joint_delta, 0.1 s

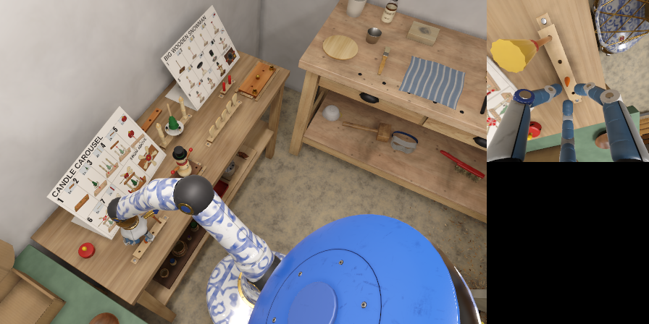R joints 8 34 20 104 -16 45 -109, 517 58 83, 0 0 -100, -63 78 0, 23, tips 0 -20 147, 17 10 146, -17 10 146. Torso joints 539. Base. Camera 5 232 1281, 25 -45 -86, -87 -48 0

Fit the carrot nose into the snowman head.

R501503500502500494500501t500500500i499500500
